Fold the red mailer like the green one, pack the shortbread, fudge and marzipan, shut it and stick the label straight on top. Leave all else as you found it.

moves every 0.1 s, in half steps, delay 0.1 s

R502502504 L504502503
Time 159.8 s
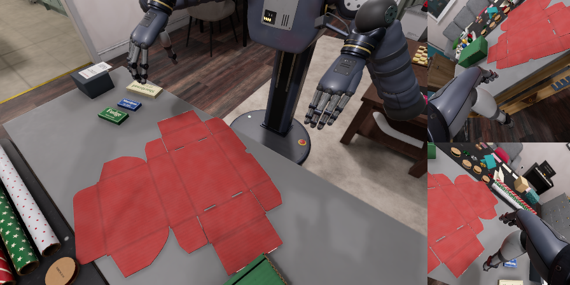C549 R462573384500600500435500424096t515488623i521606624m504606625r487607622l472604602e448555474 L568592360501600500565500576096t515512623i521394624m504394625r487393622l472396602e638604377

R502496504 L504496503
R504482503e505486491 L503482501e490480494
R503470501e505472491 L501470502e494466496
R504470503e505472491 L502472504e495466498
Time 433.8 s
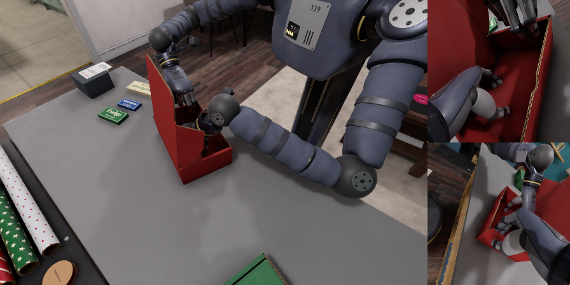C549 R476613393504599490546489412013t515534624i524562625m506562625r490543556l478542551e478580496 L481624355500600499595500468053t515487625i524419625m506420625r490460567l478461560e574601315

Rt500481500i500517500m500517500r500498507l501498505 Li499500500
Rr500500504
Rt500494500r500500504
Rr500500502l500500502
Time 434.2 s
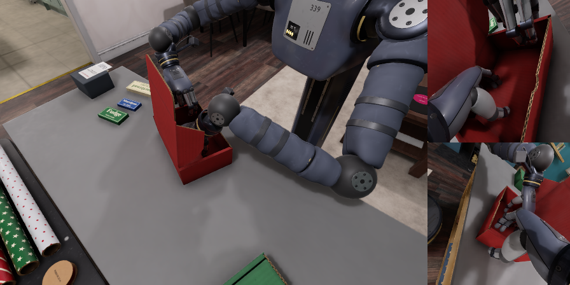C549 R476613393504599490546489412050t515514624i524580626m507580625r490541562l479540556e478580496 L481624355499600499595500468053t515488624i523419625m506420625r490460567l478461560e574601315

Rr500500502 Lt502496500
Rr500500502l500500502
R500502500
R500484500r500499501
R499460502l501500501 Lt502495500
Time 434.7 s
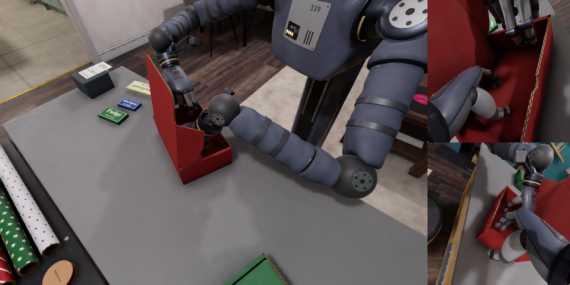C549 R476613393505599490546489412052t515513624i524580626m507580625r490541565l478539559e477579495 L481624355499600499595500468053t515488624i523419625m506420625r490460567l478461560e574601315

R484454519498504496500r500499501
R464462542492510493500e503478527
R443472562490514489500 L503522502502500497500
R430478573488516488500 L503522502503500495500
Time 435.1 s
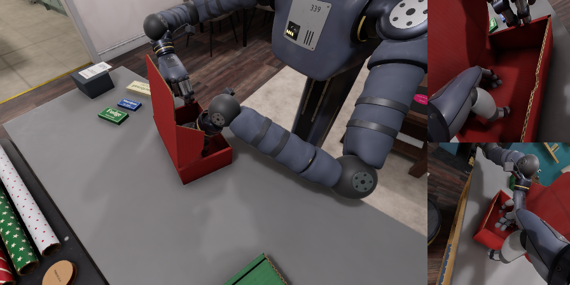C549 R471603399507599486541485410052t515513624i524580626m507580625r490540566l479539560e479574504 L481624355500600499595500468053t515487624i523419625m507419625r490460567l478461560e574600315

R419482568486512487500 L503522502504500493500
R411484557489506487500 L504522500505500491500t501495500
R409490526491500488500 L504522500503500490500
R408494491493496489500 L504522500503500488500t500498500i501499500
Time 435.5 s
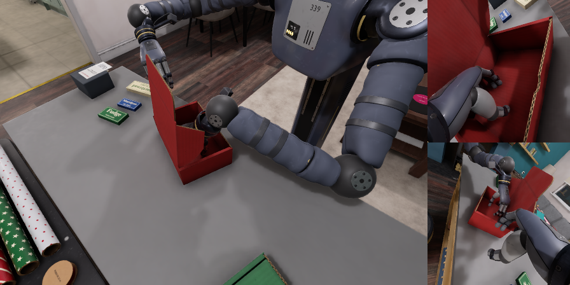C549 R452599412515596477532473409052t515513624i524580626m507580625r490540566l479539560e481573508 L480625355502600502595499468048t516484624i523421625m506420624r490460567l478461560e573600315

R411498467495492488500 Lt499502500i501499501
R417498456495490488500 Lt499504500i501498501m500498502
R445500452496492491500e454484376
R478502450497496494500 Lm500497502
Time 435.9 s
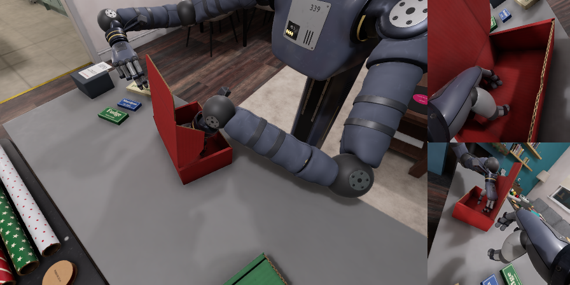C549 R434597405526593472534465413052t515513624i524580626m507580625r490540566l479539560e472573486 L480624355504600503595497468049t516485624i523421625m506421624r490460567l478461560e573600315

R509502449498500496500 Li501497500
R529502450497504498500 L506522501500500493500m500497503
R526502467 Li501497500
R512502488 Li501497500m500496503
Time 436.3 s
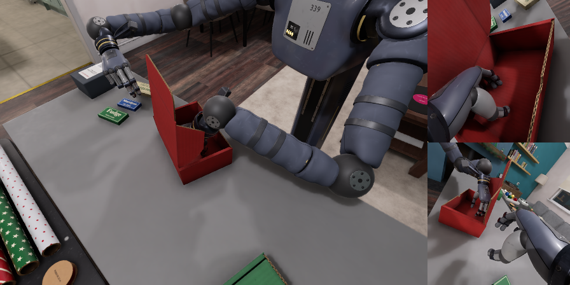C549 R436597394529591470533462414052t515513624i524580626m507580625r490540566l479539560e471575481 L480624355504600504595498468051t515486624i524420625m506421624r490460567l478461560e573600315

Li500499500
Li499501500
R502504501 Lm500495503
R510508503498504499500 L506522501498500487500m500494503
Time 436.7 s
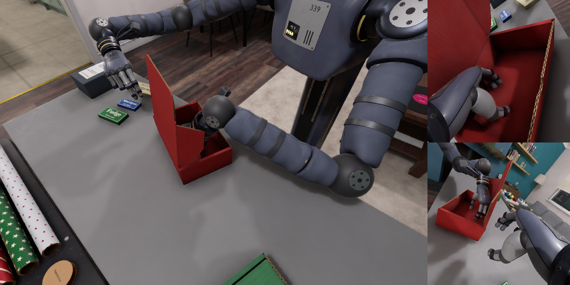C549 R437597394528591470533462414052t515513624i524580626m507580625r490540566l479539560e471575481 L480624355504600504595497468051t515486624i524419625m506421625r490460567l478461560e572600315

R519510507496510500500 L504520500496500479500i500501500
R528508512495518501500 L504518500494500475500
R536506514493526500500 L504518500494502475500m501494503
R541500510490530501500 L507520500495502481500i500502500m501494503
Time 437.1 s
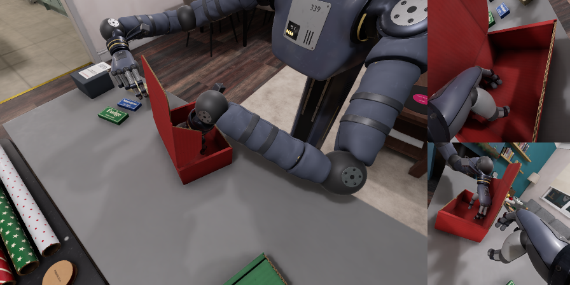C549 R442598396524590463521458412052t515513624i524580626m507580625r490540566l479539560e476578493 L480623355514599500594486468052t515486624i524418625m506420625r490460567l479461560e566597316

R544498505489532503500 Lm501494503
R545494498488534505500e528500556 Li500503500l501500500
R545494494488534505500 Lm501494503
R544494488491534504500 Li500502500
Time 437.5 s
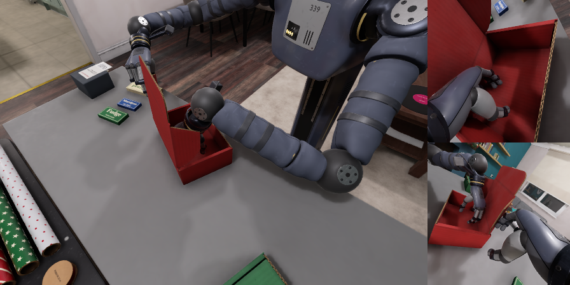C549 R451596395509587451500451413051t515513624i523578625m507580625r490540566l479539560e484577510 L480623355516599499594485468051t515486624i524420625m506420625r490460567l479461560e566597316

R541494485491532504500i501504500 Li500501500
R530494488492520502500 Li500499500
Ri502505500
R502504497500502500500i502505500
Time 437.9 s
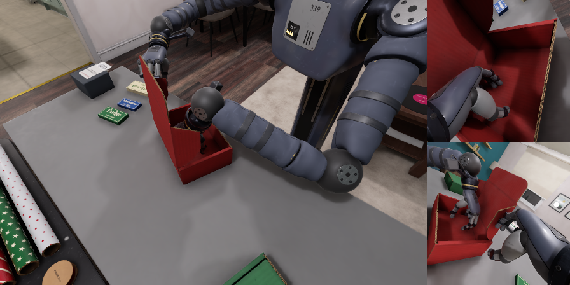C549 R457595393500584446487447416051t515513624i523578625m507580625r490540566l479539560e487574515 L480623355516599499593485468051t515486624i524420625m506420625r490460567l479461560e566596316

hold
Ri501504500 Ll500501499
Ri501504500
R508508493499508502500 Ll499500500
R521512487497518505500i501504500
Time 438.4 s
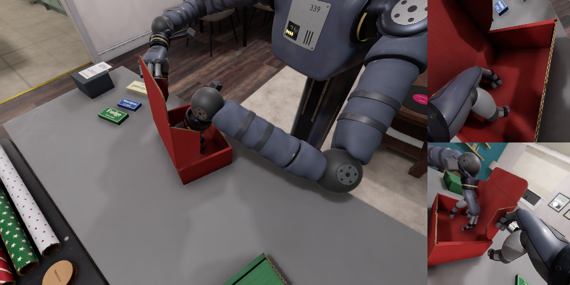C549 R457595393499584446486446417052t515513624i524580625m507580625r490540566l479539560e487574516 L480623355516599499593485468051t515486624i524420625m506420625r490460566l479462559e566596316

R530512480494522506500
R530510473494526506500e515574467
R523506469494528506500e526610448
R516508468494532506500 Ll501500500
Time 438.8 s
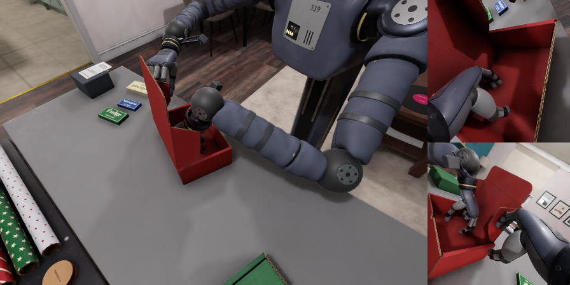C549 R462596389486581444475442423053t515513624i524582625m507580625r490540566l479539560e492586513 L480623355516599499593485468051t515486624i524420625m506419625r490460567l478461560e566596316

R511508465493536508500i500502501
R502504464493532508500i500501501
R496504463497524505500
R492504470500516504500 L509522501501500491500m501493503
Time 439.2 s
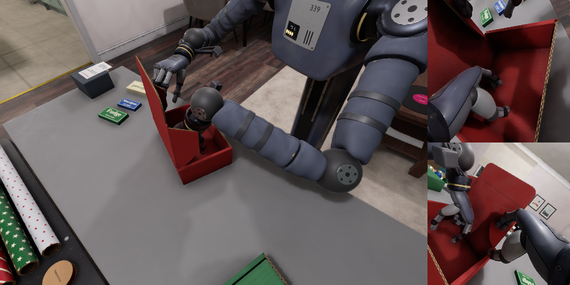C549 R463596382469577444461436433052t515513624i524582626m506579625r490540566l479539560e500606498 L480623355516599499593484468051t515486624i524420625m506420625r490460567l479461560e565596316

R493506477501510503500
R494506487i500500499m500502500
R497506494i500499499
Ri500498500m500503500
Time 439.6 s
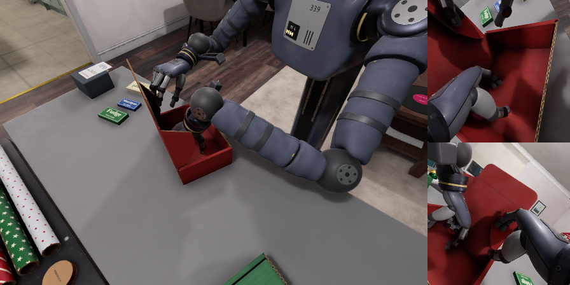C549 R462596378464576446458435436052t515513624i524582626m506579625r490540566l479539560e501609493 L480623355517599499593484468051t515486624i524420625m506419625r490460567l479461560e565596316

R498506499
R502506517501496498500i500499500
R505506542502488497500
R500506560505482496500
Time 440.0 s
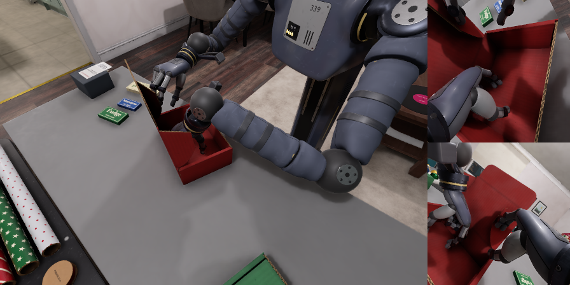C549 R463596382467577445460436434052t515513624i524579625m506581625r490540566l479539560e501606500 L480623355517599499593484468052t515486624i524420625m507419625r490460567l479461560e565596316

R489504563505480496500 Lm500494503
R491500559508482493500m500499500
R504498556514484492500
R526494550521486491500
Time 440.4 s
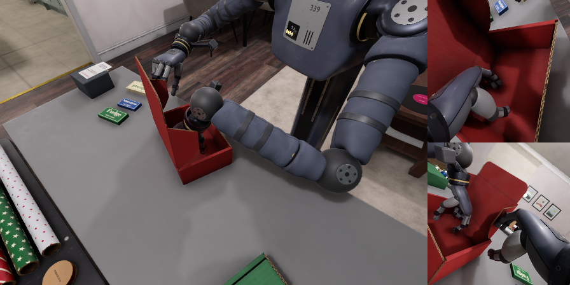C549 R462596395478582447467442425052t515513624i524580625m506581625r490540566l479539560e496585519 L480623355517599499593484468051t515486624i524420625m506420625r490460567l479461560e565596316

R547488543528492491500
R549470519526504492500 L507524500
R537444484518520492500
R528426461511530493500
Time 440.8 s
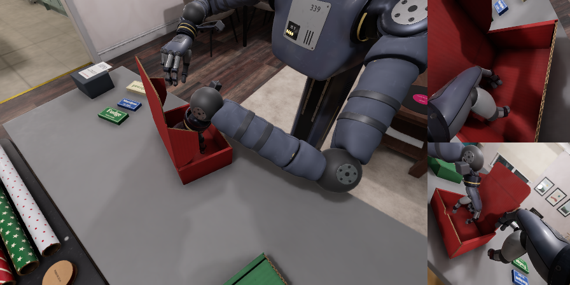C549 R472589400482591462461458418052t515513624i524580625m506581625r490540566l479539560e490579517 L480623355517599499593484468051t515486624i524420625m506420625r490460567l479461560e565596316

R525418450510534494500
R521414445510536494500 Lm501493503
R516414440507534495500
R512414435507532495500e443432328
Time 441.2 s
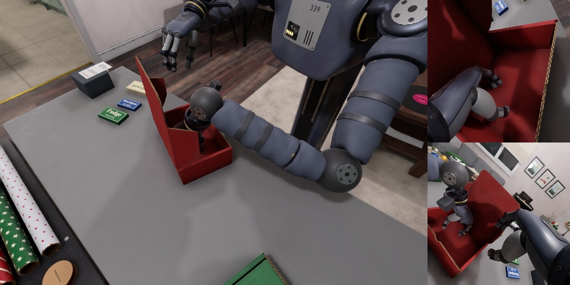C549 R476570389478594473440465428052t515513624i524580625m506581625r490540566l479539560e473580479 L480623355516599499593484468051t515486624i524420625m506420625r490460567l479461560e565596316

R508416431507532495500e456396356
R503438446504524498500e475408411 Lm501492503
R501472478
R498496499500502500500
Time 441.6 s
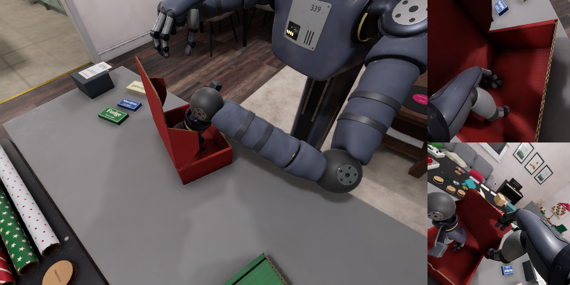C549 R478557378477595480428469438052t515513624i524580625m506581625r490540566l479539560e467562458 L480623355516599499593484468051t515486624i524420625m507419625r490460567l479461560e565596316

hold
Rt500501500i500499500m500499500
R492488491499500502500t500509500i500491500m500491500e496484511
R474464480498500503500t500505500i500498500m500498500e490450517
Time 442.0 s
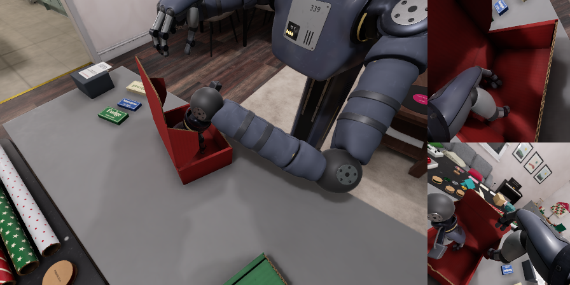C549 R476556378476595479428468438048t515515624i524578625m506578625r490540566l479539560e466560458 L480623355516599499593484468051t515486624i524420625m506420625r490460567l479461560e565596316

R462458473498500503500t501515498i499493499m500494499r500500498l500500498e490444517
R458468473496498502500t500504500i500495500m500495500r501500500l500499500e497468510
R453484473t500503500i500496500m500496500r500500501e500490504
R451498474i500501500m500500501r500500501l500500501
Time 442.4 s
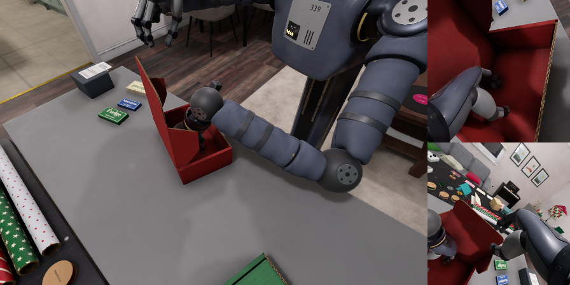C549 R467548372474594478429466438032t516524624i524571625m506572625r490540566l479539559e465551461 L480623355516599499593484468051t515486624i524420625m506420625r490460567l479461560e565596316

R456504477t500512498i499495499m500495499r500500498l500501499
R463508481t500499500i500501500m500499500r500500499l500501500 Lm500492503
R471512486t500507499i500496500m500495499r500500499l501500499 Ll499500501
R480518491t500494501i500501501m500501501r500500501l501500501
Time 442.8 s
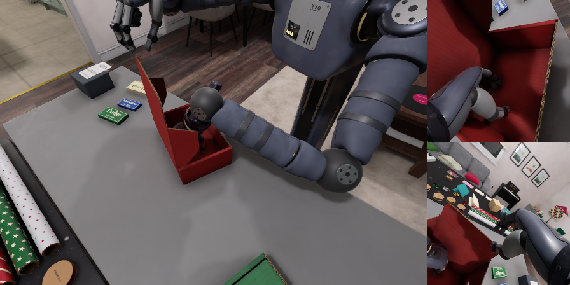C549 R459549368474594478429466438026t515528624i523570625m506569625r490540565l479539559e465552461 L480623355516599499593484468051t515486624i524420625m506420625r490460567l479461560e565596316

R488524493
R495528497i500501500l500500501
R498528499 Lm501491503l501500500
R500528500 Ll501500499
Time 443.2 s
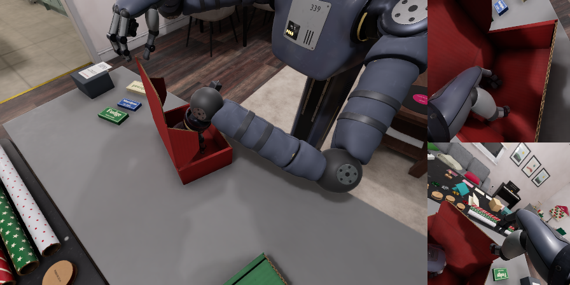C549 R457554367474594477429466438030t515524624i523570625m506570626r490540566l479539560e466555462 L480623355516599499593484468051t515486624i524420625m506420625r490460567l478461560e565596316

R498528499
R499528497
R501520498
hold
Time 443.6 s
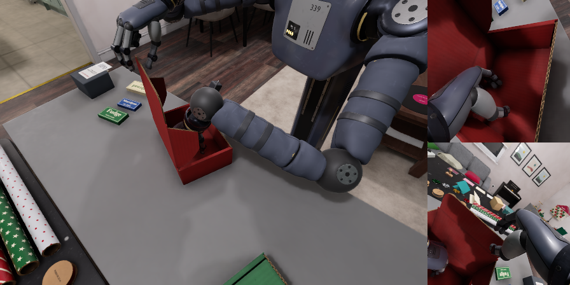C549 R457559367474594477429466438031t515524624i523570625m506570626r490540566l479539560e466559463 L480623355516599499593484468051t515486624i524420625m506420625r490460566l479461560e565596316

R500504500
hold
Rt500501500m500498499
Rt500505500i500496500m500494499 L509524501500502496500
Rm500495500 L510526499500502500500
Rt500505500i500496500m500496500 L510526499501504505500
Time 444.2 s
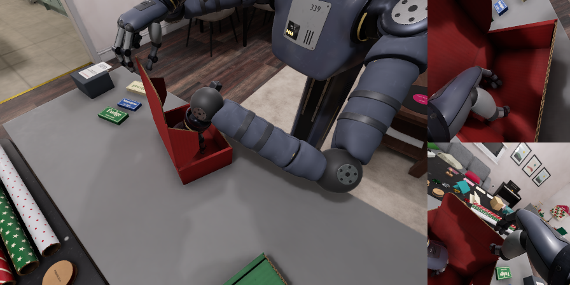C549 R457559367474594477429466438025t515527624i523568625m506566625r490540566l479539560e466559463 L480623355515599499593486467051t515486624i524420625m506420625r490460566l479461560e567597316

Rt500504500i500496500m500496500 L510528499502504508500
Rt500504500i500496500m500495500 L507528500503504511500
Rt499504500i500496500m500495500 L507528500503504511500
Rt499504500i500496500m500495500 L507528500501504510500m500489503
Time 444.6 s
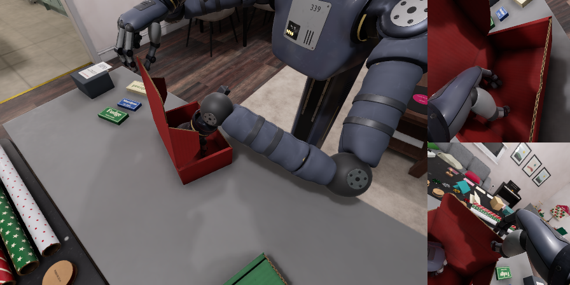C549 R457559366474594477429466438015t516532624i523563625m506561625r490540566l479539560e466559463 L480624355502600500593498464051t515486624i524420625m506421625r490460566l479461560e573600315

Rt500504500i500496500m500495500 L505528499500504507500
R507506504493502508500t500504500i500495500m500495500 L504528500501504503500
R517510510485502517500t500505500i500495500m500495500 Lt499500500m500495500
R524514514481500524500t500505500i500495500m500495500 L504530500501500498500m500498499
